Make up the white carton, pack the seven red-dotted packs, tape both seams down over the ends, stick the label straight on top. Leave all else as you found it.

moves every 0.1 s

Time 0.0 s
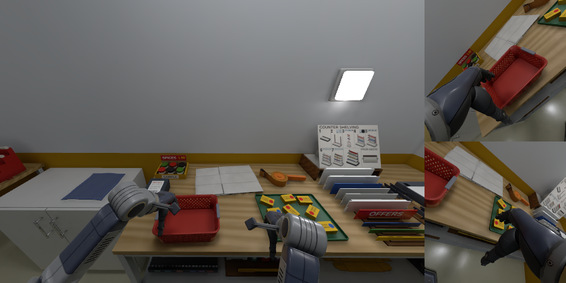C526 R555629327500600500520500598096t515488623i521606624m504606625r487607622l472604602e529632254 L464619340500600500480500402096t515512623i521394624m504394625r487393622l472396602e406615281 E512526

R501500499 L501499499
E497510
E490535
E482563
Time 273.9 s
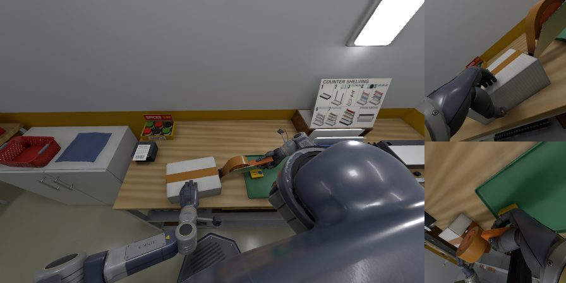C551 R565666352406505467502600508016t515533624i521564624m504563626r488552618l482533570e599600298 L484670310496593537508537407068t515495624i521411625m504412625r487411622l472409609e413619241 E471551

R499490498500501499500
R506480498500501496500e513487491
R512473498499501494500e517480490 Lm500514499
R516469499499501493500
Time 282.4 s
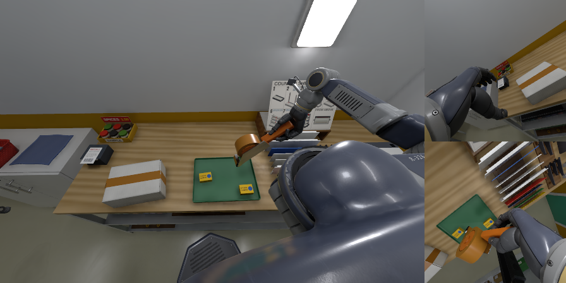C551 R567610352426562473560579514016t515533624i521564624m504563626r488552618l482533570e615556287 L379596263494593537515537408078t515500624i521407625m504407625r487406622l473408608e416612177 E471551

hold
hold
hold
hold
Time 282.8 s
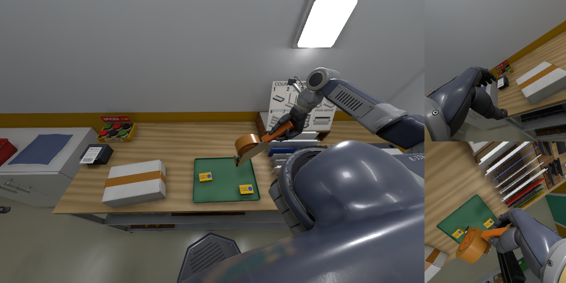C551 R568609352426562473561578514016t515533624i521564624m504563626r488552618l482533570e618556288 L380596263494593537515537408078t515500624i521407625m504407625r487406622l473408608e419612177 E471551

hold
hold
hold
hold
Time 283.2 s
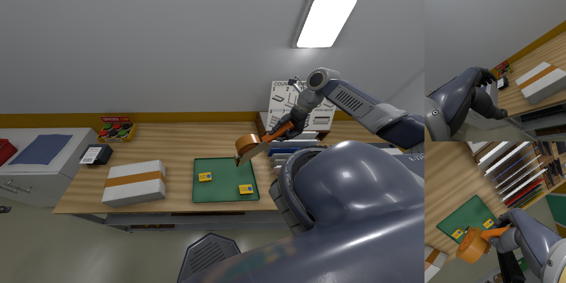C551 R568610352426562473560579514016t515533624i521564624m504563626r488552618l482533570e617556287 L379596263494593537515537408078t515500624i521407625m504407625r487406622l473408608e417612177 E471551

hold
R493501510505492499500
R488505521510485497500
R486507526512483497500
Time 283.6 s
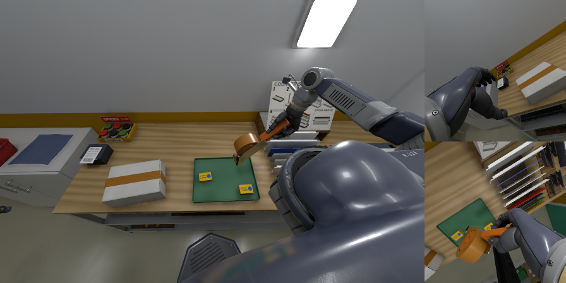C551 R566611357431566470560575527016t515533624i521564624m504563626r488552618l482533570e616557293 L380596264494593537515537408078t515500624i521407625m504407625r487406622l473408608e418612178 E471551

R486507526512482497500e492502522
R486506525512482497500
R486505524513483497500
R485505524513483497500
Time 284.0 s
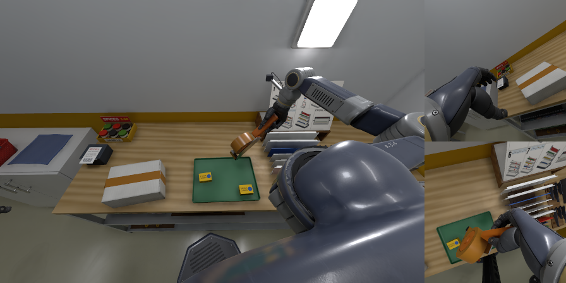C551 R560615369445576466553564556016t515533624i521563624m504563626r488552618l482533570e612559301 L380596263494593537515537408078t515500624i521407625m504407625r487406622l473408608e418612177 E471551

R486506524512483497500
R486506524512483497500e490503518
R486506524512483497500
R486506524512483496500
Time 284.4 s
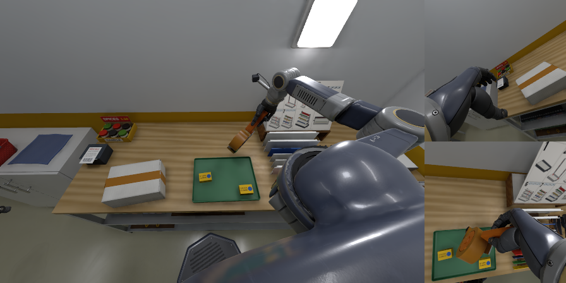C551 R554619380459585468538548579016t515533624i521563624m504563626r488552618l482533570e608560309 L380596263494593537515537408078t515500624i521407625m504407625r487406622l473408608e418612177 E471551

R486506524512483496500
R486506523512483497500
R486506523512483497500e490506513
R486507522513483497500e491505511
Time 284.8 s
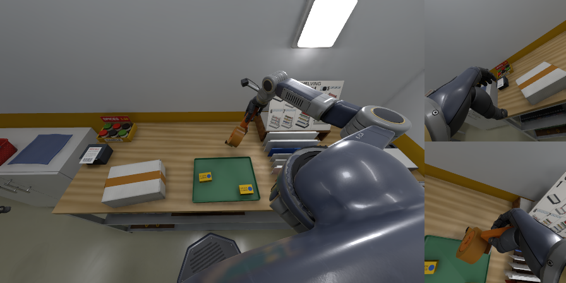C551 R548623392473593475517530594016t515533624i521563624m504563626r488552618l482533569e604564315 L380596263494593537515537408078t515500624i521407625m504407625r487406622l473408608e418612177 E471551

R486509522513483497500
R487510522512483496500
R487511521512482496500
R487511521512483496500
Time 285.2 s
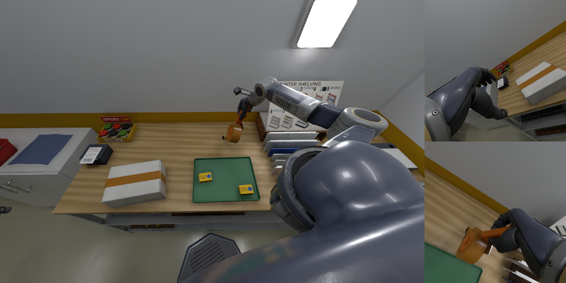C551 R543629403484598487491511599016t515533624i521563624m504563626r488552618l482533569e600569319 L380596263494593537515537408078t515500624i521407625m504407625r487406622l473408608e418612177 E471551

R488510520512484497500
R490507516510486498500e491507508
R493505511507490498500e493504506
R496501505504495499500
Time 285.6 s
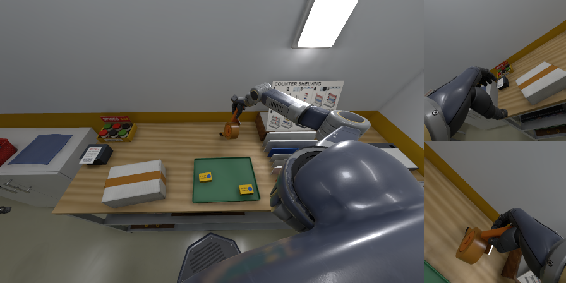C551 R538633411491600499470498596016t515533624i521563624m504563626r488552618l482533569e596573322 L380596263494593537515537408078t515500624i521407625m504407625r487406622l473408608e418612177 E471551

hold
R501497498
hold
hold
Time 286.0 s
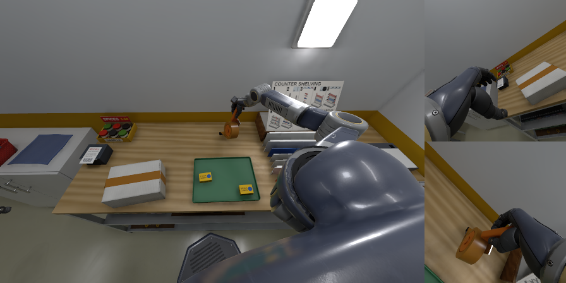C551 R538634412491600500469497595016t515533624i521563624m504563626r488552618l482533569e596574322 L380596263494593537515537408078t515500624i521407625m504407625r487406622l473408608e418612177 E471551

hold
hold
R500497499
hold
R501497498500500499500
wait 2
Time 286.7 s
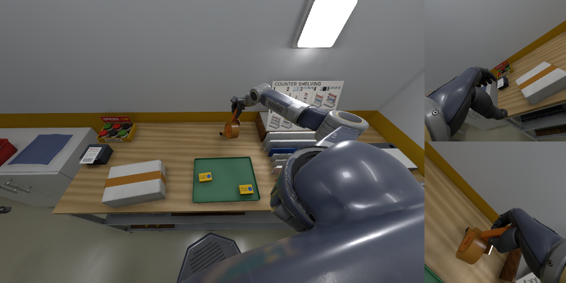C551 R538634412492600500469497595016t515533624i521563624m504563626r488552618l482533569e596574322 L380596263494593537515537408078t515500624i521407625m504407625r487406622l473408608e418612177 E471551

R502506498500500504500
R505516498500500508500
R508519499500500509500
R508518499501500510500
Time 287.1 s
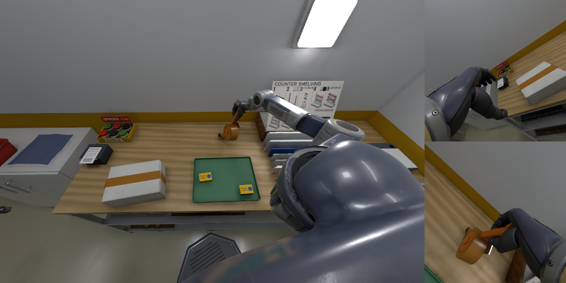C551 R540640412483598500470494595016t515533624i521563624m504563626r488552618l482533569e596581319 L380596263494593537515537408078t515500624i521407625m504407625r487406622l473408608e418612177 E471551

R509518498501500512500
R511517498501501513500
R509516497500500511500
R505514497499499507500r500498499l500499503
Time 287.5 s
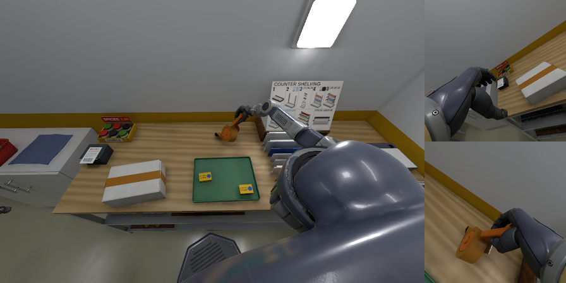C551 R544646413465593503472486595016t515533624i521563624m505563626r488552618l482533569e595593314 L380596264494593537515537408078t515500624i521407625m504407625r487406622l473408608e418612178 E471551

R500510498r501494497l500499505
Rr501492495l500500506
Rr502491495l500500506
Rr501494497l501501503
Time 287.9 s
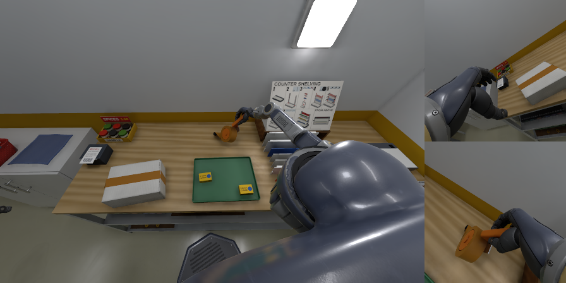C551 R544648412462592503473485595016t515532624i521563624m505563626r488548616l480532576e595595312 L380596264494593537515537408078t515500624i521407625m504407625r487406622l473408608e418612178 E471551

R499504497t501528490i500501501m499499500r500511505l500506514
R502515498t500511498i500502501m499497499l492529532e496501503
R506527498t501515497i500499500m500495498l492526528e492507503
R508531498498500498500i499494499m500491497r500502501l493521514e490511502
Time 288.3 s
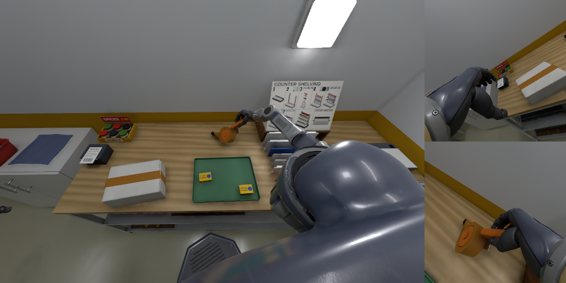C551 R546654412462593502472486595019t514533625i521567625m504567627r488558621l475554607e593597313 L380596264494593537515537408078t515500624i521407625m504407625r487406622l473408608e418612178 E471551

R508530499t502515496i499495499r500498499e490511502
R507529498499500497500
R506530498m500492498
R505531499499500497500
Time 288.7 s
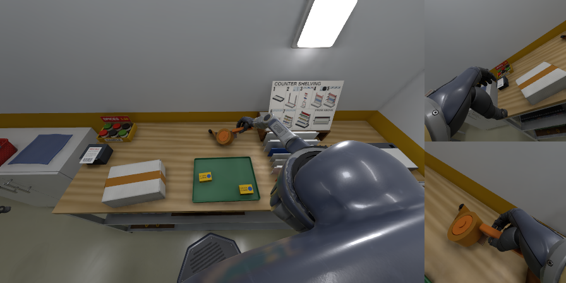C551 R549667412464593502472487595020t515533625i521569625m504567627r487558621l472561609e588602313 L380596263494593537515537408078t515500624i521407625m504407625r487406622l473408608e418612177 E471551

R503532499499499497500
R503530499499499496500m500494498r501495498
R503529499
R502523499500500498500t498515496r501496498
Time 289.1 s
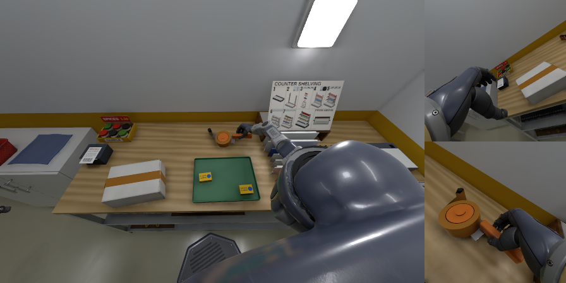C551 R551681411467594501471489595019t517533625i520570626m503564626r488556620l472561609e580607315 L380596263494593537515537408078t515500624i521407625m504407625r487406622l473408608e418612177 E471551

R501516498500500498500
R502506499t496514496i501490498m501497499r500498499
R501500499
hold
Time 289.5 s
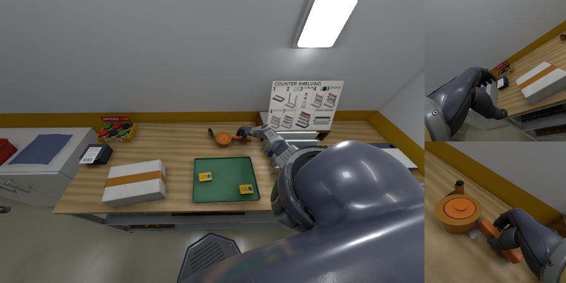C551 R551686411469595501471489595018t518534626i521570626m504564626r488555620l472561609e576608317 L380596263494593537515537408078t515500624i521407625m504407625r487406622l473408608e418612177 E471551

Rt495514495i500491498
hold
hold
hold
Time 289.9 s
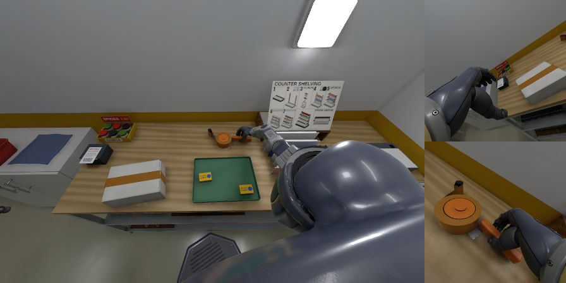C551 R551686411469595501471490595018t517534625i521570626m504564626r488556620l472561609e576608317 L380596263494593537515537408078t515500624i521407625m504407625r487406622l473408608e418612177 E471551

R501498500t494513496m500498500
hold
Ri500490498
hold
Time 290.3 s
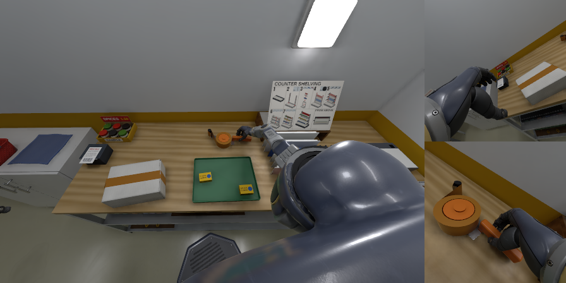C551 R552686412469595501471489595019t516533625i521570626m504564627r488556620l472561609e576607317 L380596263494593537515537408078t515500624i521407625m504407625r487406622l473408608e418612177 E471551

hold
Rt497507498i500495499m500499500r500499499
Rt500501500i500501500m500501500r500499500
Rt500499500i500502500m500502500r500501500l500502500
Rt500497500i500503500m500503500r500503500l500503500
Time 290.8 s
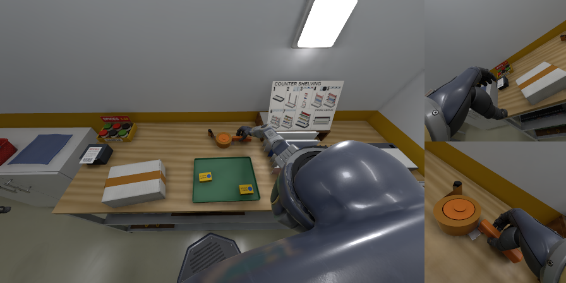C551 R552686412469595501471490595022t517532626i521572626m504565627r487557620l472562609e576607317 L380596263494593537515537408078t515500624i521407625m504407625r487406622l473408608e418612177 E471551

Rt499496500i500503500m500504500r500504500l500505500
Rt499489499i500507500m500507499r500511501l500510500
Rt499485499i500512500m500512499r500514501l500513500
Ri500508500m500509499r500513501l500512500
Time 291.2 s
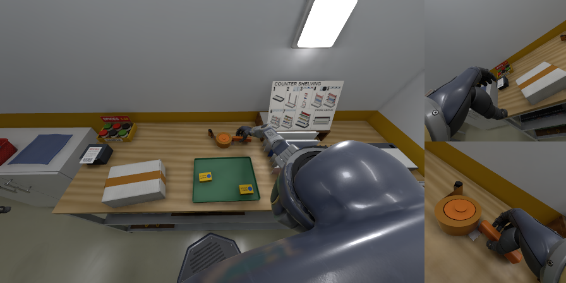C551 R552686412469595501471489595040t516521625i521580626m504573626r487568621l472573609e576607318 L380596263494593537515537408078t515500624i521407625m504407625r487406622l473408608e418612177 E471551

Rt499494499i500501499r500510501l500508500
Ri500496500
Ri500495500r500503500
hold
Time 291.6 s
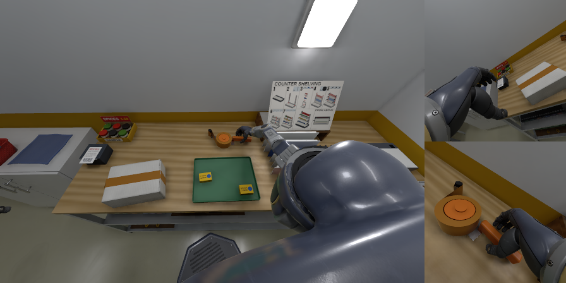C551 R552686412469595501471490595048t515516624i521579626m504578625r487577622l472580609e576607317 L380596263494593537515537408078t515500624i521407625m504407625r487406622l473408608e418612177 E471551

R500497498m500499500
R500493498
R500482499e514493495
R501466500e525487493
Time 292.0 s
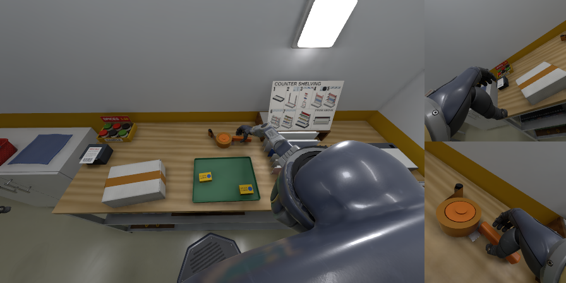C551 R552682411469595501471489595047t515516624i521578626m504578625r487578622l472580609e580606316 L380596263494593537515537408078t515500624i521407625m504407625r487406622l473408608e418612177 E471551

R501462499e526486492
R500470497e518489495
R499481498
hold
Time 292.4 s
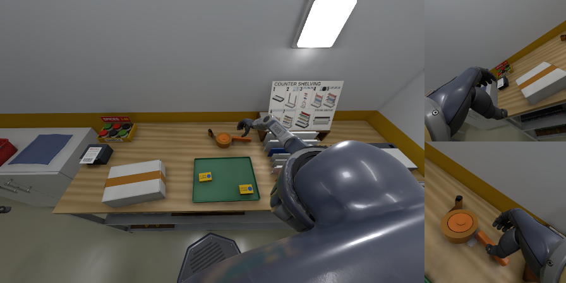C551 R551669412469595501471489595047t515516624i521578626m504577625r487578622l472580609e588602314 L380596263494593537515537408078t515500624i521407625m504407625r487406622l473408608e418612178 E471551

hold
hold
hold
Ri500501500m500501500
Rt500494501i501508501m500505500r500494498l501498500
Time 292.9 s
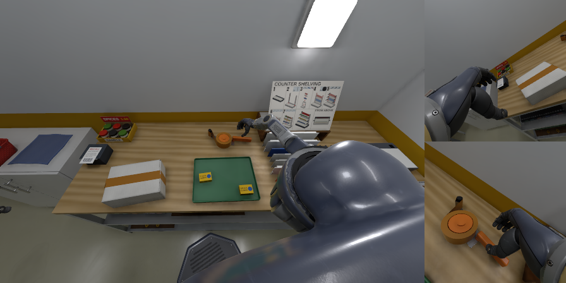C551 R551669411469595501471490595047t515516624i521578626m504578625r487578622l472580609e588601313 L380596263494593537515537408078t515500624i521407625m504407625r487406622l473408608e418612177 E471551

Rt500484501i502518501m501514501r501478488l503483497
Rt500477500i503523499m502522501r502466468l506464483
Rt500479498m502522499r502472455l506462461
Ri501510498r502486463l504480456
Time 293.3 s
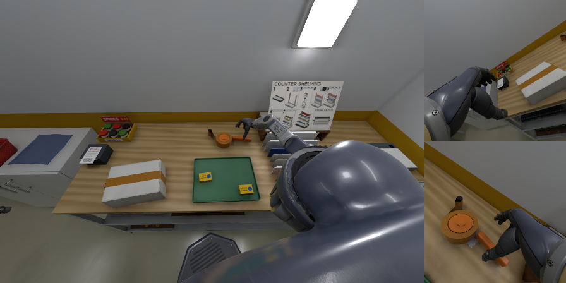C551 R551669411469595501471489595093t515493624i523602626m506600626r489543588l478543589e588601313 L380596263494593537515537408078t515500624i521407625m504407625r487406622l473408608e418612177 E471551

Rm501507499
Rr500500495l500501489
Rm500501500r500501495l500500497
Rr500500498 B500501500
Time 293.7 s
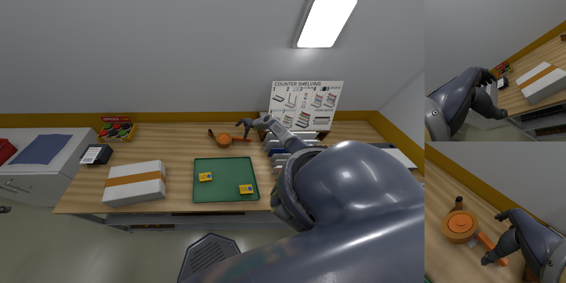C551 R551669412469595501471489595096t515488623i524604625m506607625r490540569l479539560e588601313 L380596263494593537515537408078t515500624i521407625m504407625r487406622l473408608e418612177 E471551

Rr500500498 B502506500
Rr500500499 B505513500
B507520500
B509526500
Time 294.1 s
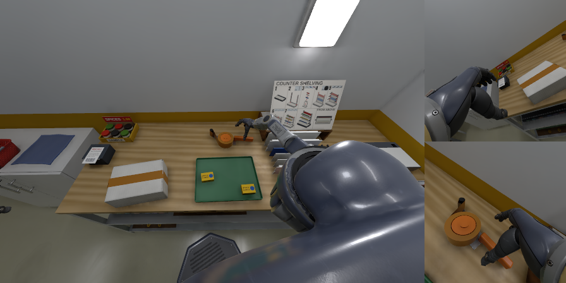C551 R551670411469595501471489595096t515488623i524604625m506606625r490540567l479539560e586601313 L379596263494593537515537408078t515500624i521407625m504407625r487406622l473408608e416612177 E471551

B512532500
R499498498 B514538500
B515544500
B517548500
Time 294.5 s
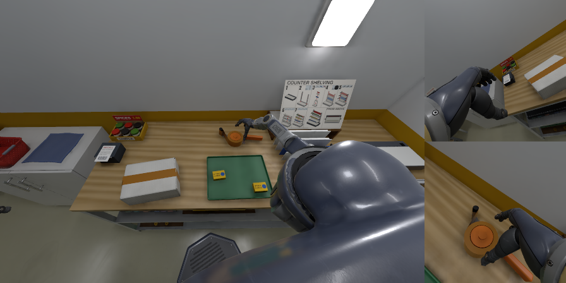C551 R551669411469595501471490595096t515488623i524604625m506606625r490540566l479539560e587601313 L379596263494593537515537408078t515500624i521407625m504407625r487406622l473408608e417612177 E471551

B519552500
B520556500
B521559500
B522562500
